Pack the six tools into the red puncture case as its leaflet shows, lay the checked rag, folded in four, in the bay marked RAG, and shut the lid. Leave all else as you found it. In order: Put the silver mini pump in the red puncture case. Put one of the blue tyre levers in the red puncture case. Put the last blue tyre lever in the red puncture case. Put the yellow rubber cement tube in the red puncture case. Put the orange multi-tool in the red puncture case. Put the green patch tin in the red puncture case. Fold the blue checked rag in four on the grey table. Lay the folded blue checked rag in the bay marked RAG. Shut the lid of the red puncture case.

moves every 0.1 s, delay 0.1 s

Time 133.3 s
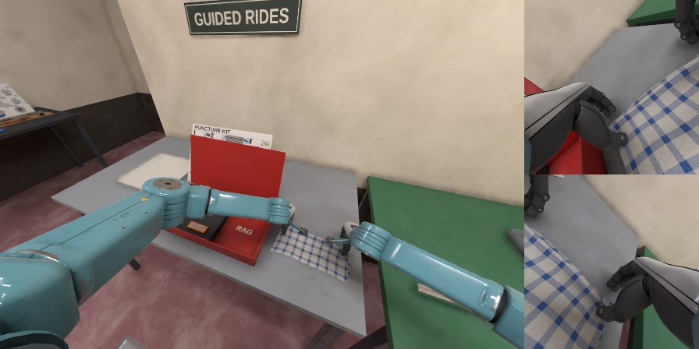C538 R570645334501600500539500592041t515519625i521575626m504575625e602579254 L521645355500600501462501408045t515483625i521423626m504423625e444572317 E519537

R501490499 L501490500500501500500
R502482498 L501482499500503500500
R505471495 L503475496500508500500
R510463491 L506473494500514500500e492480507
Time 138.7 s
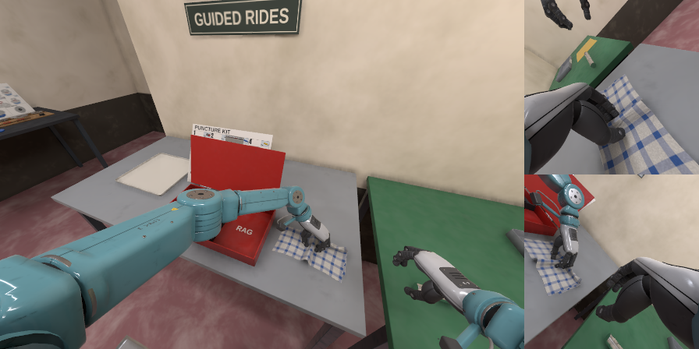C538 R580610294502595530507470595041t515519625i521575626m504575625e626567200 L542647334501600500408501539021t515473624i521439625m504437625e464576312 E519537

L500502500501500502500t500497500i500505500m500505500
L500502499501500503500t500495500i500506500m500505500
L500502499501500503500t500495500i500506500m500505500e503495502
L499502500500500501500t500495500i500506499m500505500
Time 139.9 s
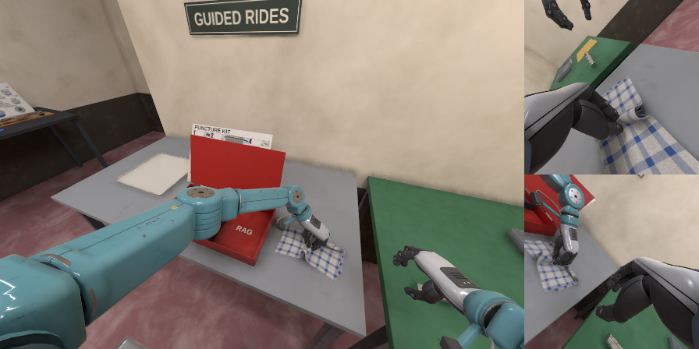C538 R580609294502595530507470595041t515519625i521575626m504575625e626567200 L542646334501600500408501539000t515465625i521450625m504451625e463574313 E519537

L500484500
L500485500
L500489499
L499494500
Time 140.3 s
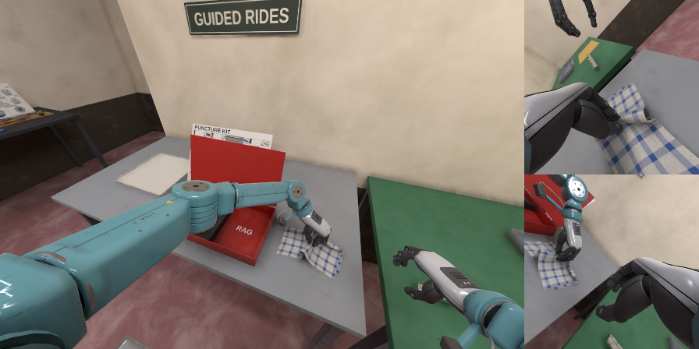C538 R580609294502595530507470595041t515519625i521575626m504575625e626567200 L542640334501600500408501539000t515465625i521451625m505451625e461571315 E519537

hold
hold
hold
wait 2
L500487500
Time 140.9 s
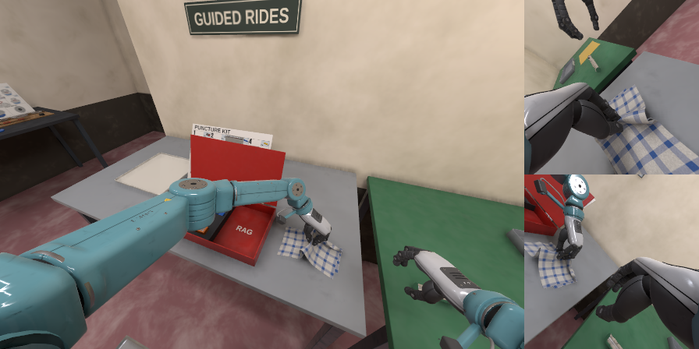C538 R580609294502595530507470595041t515519625i521575626m504575625e626567200 L542638334501600500408501539000t515465625i521451625m505451625e460571315 E519537

L499473500
L496461499500499501500e487475511
L492456499e483471512
L483457501
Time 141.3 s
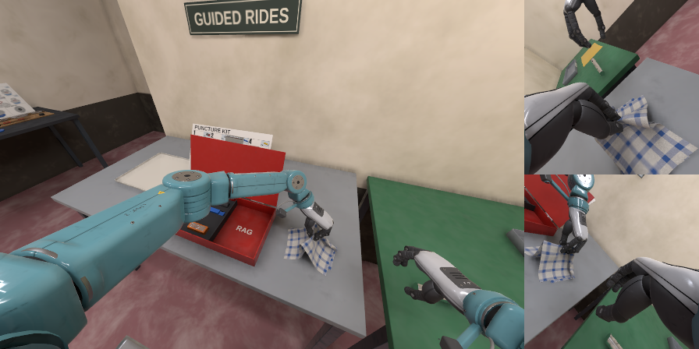C538 R580609294502595530507470595041t515519625i521575626m504575625e626567200 L541629334500600500408501538000t515465625i521451625m505451625e457565318 E519537

L473465503500499500500
L462480507
L454495509
L452505511e459500499
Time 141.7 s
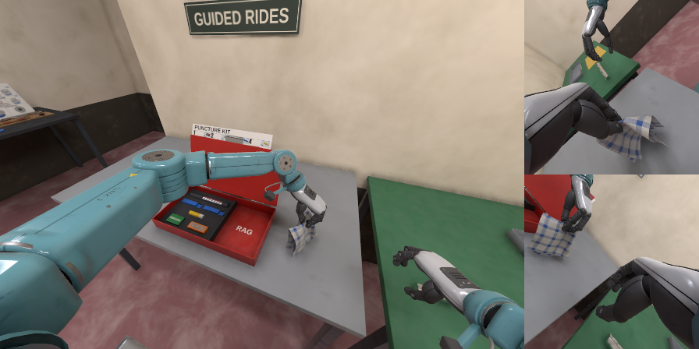C538 R580610294502595530507470595041t515519625i521575626m504575625e626567200 L530614335500600501407500537000t515465625i521451625m505451625e443557322 E519537

L453509513499499501500e462501496
L454512515500499501500e466504494
L454514516e469506492
L455517517e473506492
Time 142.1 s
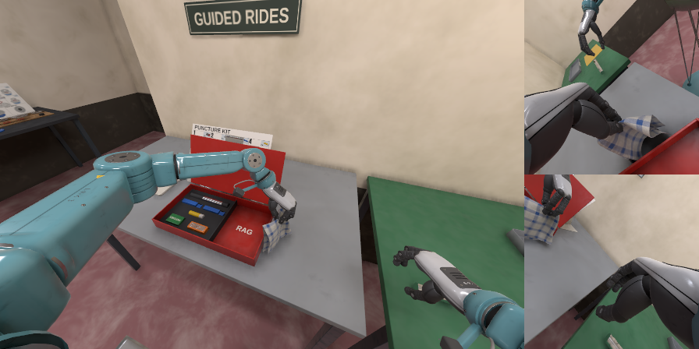C538 R580609294502595530507470595041t515519625i521575626m504575625e626567200 L507618342500600500407500536000t515465625i521451625m505451625e423558320 E519537

L456520517e477507492
L458523516e481509492
L460525516e485510492
L462528515e489511493
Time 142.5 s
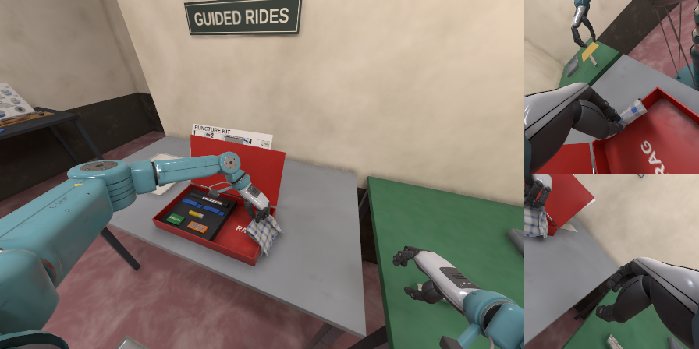C538 R580610294502595530507470595041t515519625i521575626m504575625e626567200 L491625348500600500407500536000t515465625i521451625m505451625e416561317 E519537

L464529514e493512494
L470527512e497511495
L476524509
L484519506
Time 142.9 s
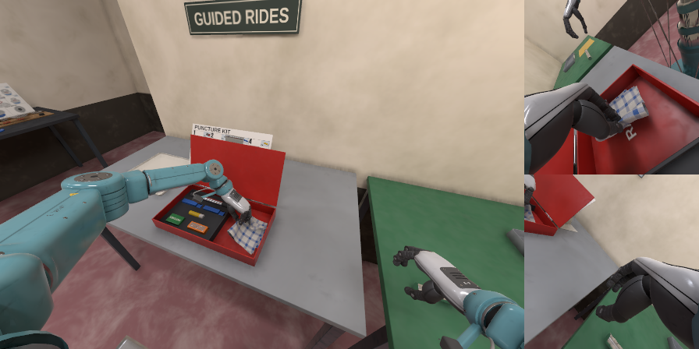C538 R580609294502595530507470595041t515519625i521575626m504575625e626567200 L476637354500600500407500536000t515465625i521451625m505451625e413566314 E519537

L490513504
L495506502
hold
hold
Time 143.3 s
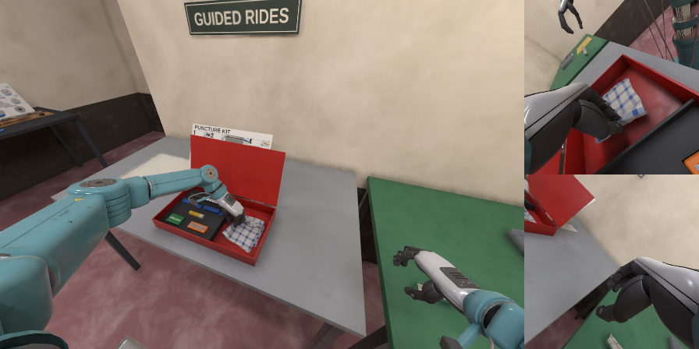C538 R580609294502595530507470595041t515519625i521575626m504575625e626567200 L471643356500600500407500536000t515465625i521451625m505451625e413569313 E519537

hold
Lt504468486i498519491m499508495
Lt502485494i500503498m499496499
Lt500505498i500485500m499485500
Lt500513500i500480500m500480501
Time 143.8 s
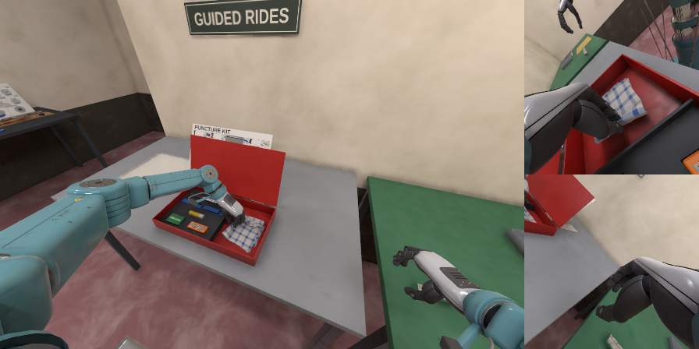C538 R580610294502595530507470595041t515519625i521575626m504575625e626567200 L471643356500600500407500536000t515465625i521450626m504450625e413569313 E519537

Lt500516500i500479499m500482500
Lt500510501i500489500m500490500
Lm500497500
hold
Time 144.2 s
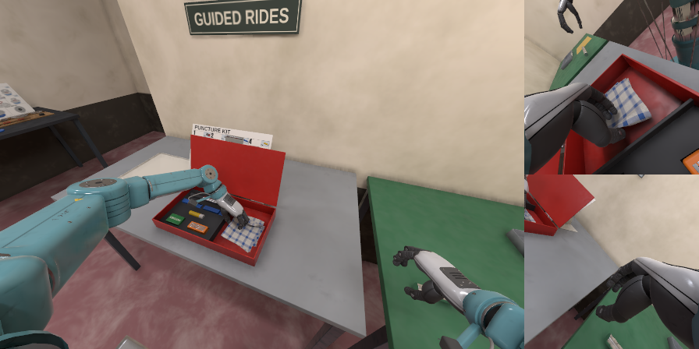C538 R580609294502595530507470595041t515519625i521575626m504575625e626567200 L471643356500600500407500536033t515477624i521429625m504429625e413569313 E519537

Li500501500
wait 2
L500499500
L501494500
L501485500
L501473500
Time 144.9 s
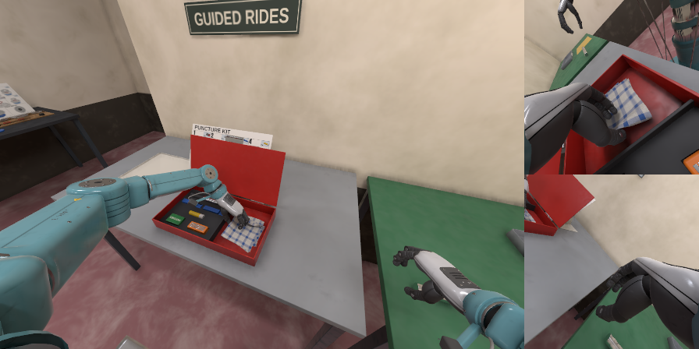C538 R580609294502595530507470595041t515519625i521575626m504575625e626567200 L471642356500600500407499536034t515478625i521429625m504429625e413568313 E519537

L502460500
L500451500500499500500e487476501
L499446501499497499500e486474500
L497446503499493498500e485475498
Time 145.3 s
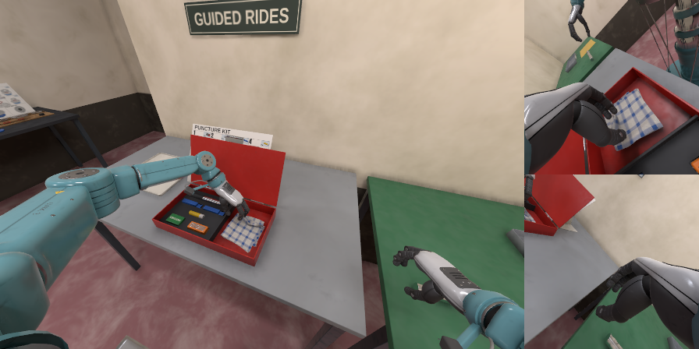C538 R580610294502595530507470595041t515519625i521575626m504575625e626567200 L471627356500600501407499536034t515478625i521429625m504429625e408561314 E519537

L495450506499487498500
L494455508499483497500
L494462509499482496500
L495467509499481496500
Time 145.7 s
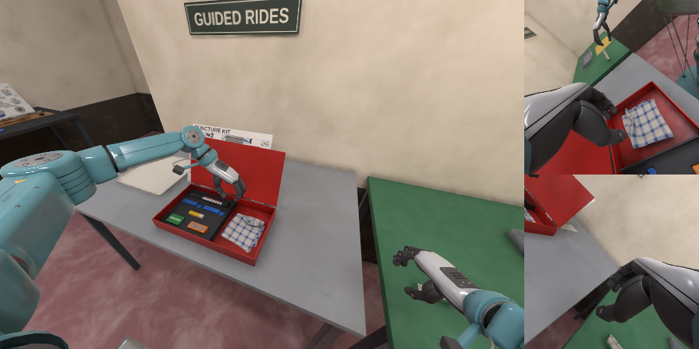C538 R580609294502595530507470595041t515519625i521575626m504575625e626567200 L469605358503600500402503519034t515478625i521429625m504429625e401552311 E519537

L495470509499481496500
L495471510500481496500
L496473512501481496500
L497474513501481496500
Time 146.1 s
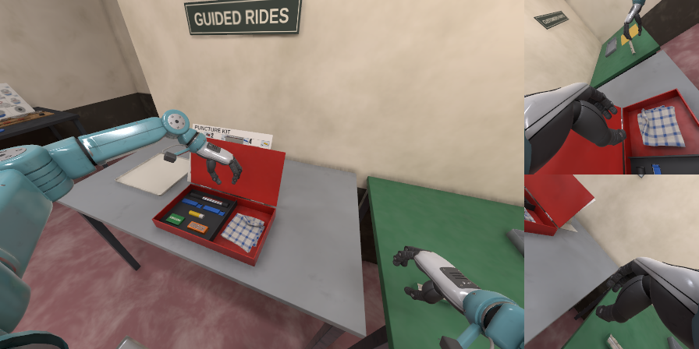C538 R580610294502595530507470595041t515519625i521575626m504575625e626567200 L467591362508600501401508491034t515478625i521429625m504429625e395547307 E519537

L497475515501481496500
L497475518501481496500
L498476520501481497500e499489499
L499477522501481497500e501488500
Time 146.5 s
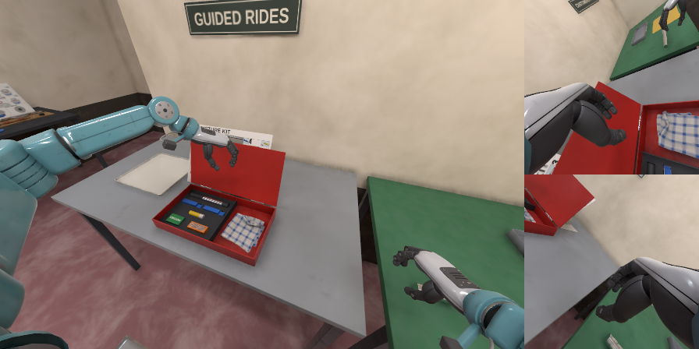C538 R580609294502595530507470595041t515519625i521575626m504575625e626567200 L466580369513599505408514464034t515478625i521429625m504429625e392544305 E519537

L500477524502481497500
L500479526503481497500
L500480529503481497500
L501480531503480497500
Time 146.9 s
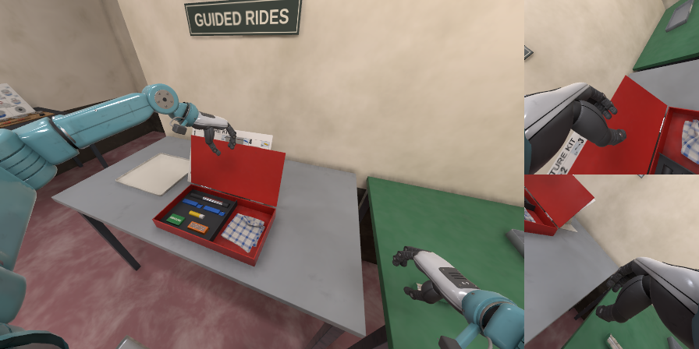C538 R580610294502595530507470595041t515519625i521575626m504575625e625567200 L466571379515598512423519440034t515478625i521429625m504429625e394540307 E519537

L502480532503480497500
L503481533503481498500
L503483535503481498500
L505487538503482498500e528490515
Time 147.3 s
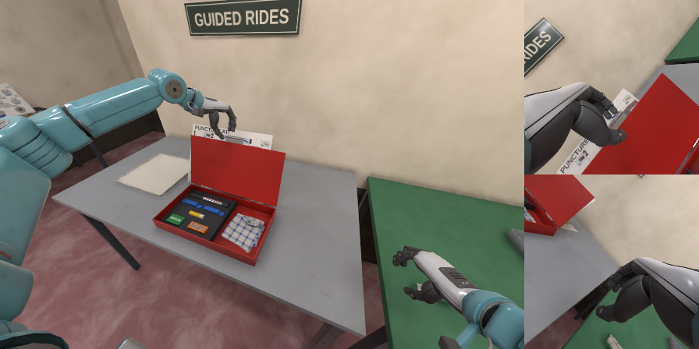C538 R580610294502595530507470595041t515519625i521575626m504575625e626567200 L467562393515597520444525421034t515478625i521429625m504429625e400537311 E519537

L507494541503483499500e534490515
L508505537503487500500
L508518526
L505526515
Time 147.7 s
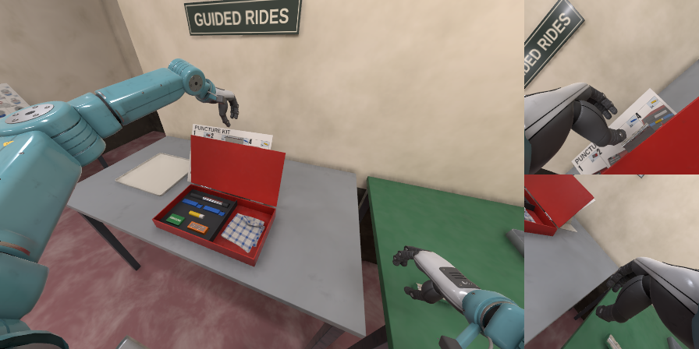C538 R581610294502595530507470595041t515519625i521575626m504575625e625567200 L469559410511596527464529411034t515478625i521429625m504429625e414533317 E519537

L502521507
L500513502
hold
L500501500
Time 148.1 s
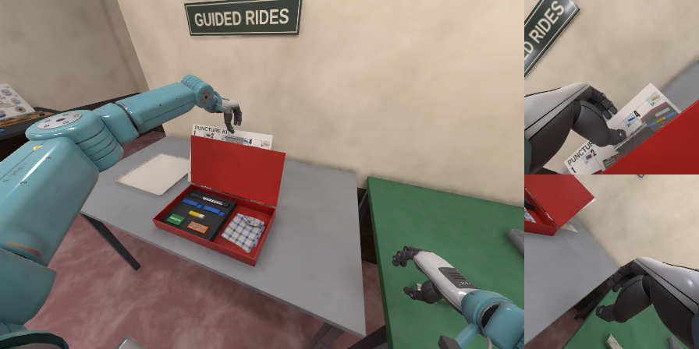C538 R580610294502595530507470595041t515519625i521575626m504575625e625567200 L471568414511596527465529411034t515478625i521429625m504429625e417537319 E519537

hold
hold
L499512496
L498524492
L497530491
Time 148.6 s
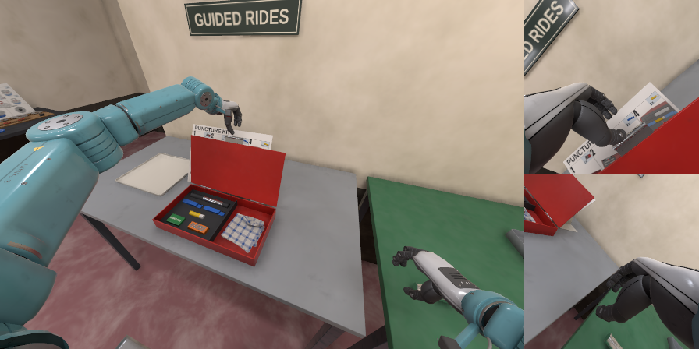C538 R580610294502595530507470595041t515519625i521575626m504575625e625567200 L471570414511596528465530411034t515478625i521429625m504429625e416538319 E519537

L497529492
L498524493500500499500
L498515493
L496504488502500499500
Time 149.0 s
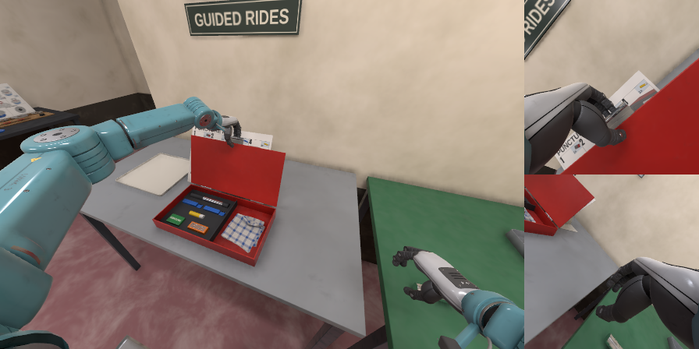C538 R581610294502595530507470595041t515519625i521575626m504575625e625567200 L469582410511595528465530411034t515478625i521429625m504429625e412543317 E519537

L492496481503500499500e476497489
L488492470505500498500e466496482
L485491462506500498500
R500499500500500499500 L483493458506500497500
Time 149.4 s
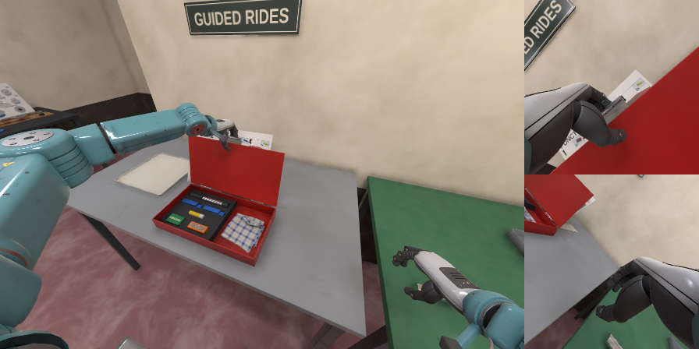C538 R580610294502595530507470595041t515519625i521575626m504575625e625567200 L466581402513594532466535413034t515478625i521429625m504429625e401543312 E519537

L483497456506500497500
L484502456506500497500
L484506456506501498500
L484509457506501498500
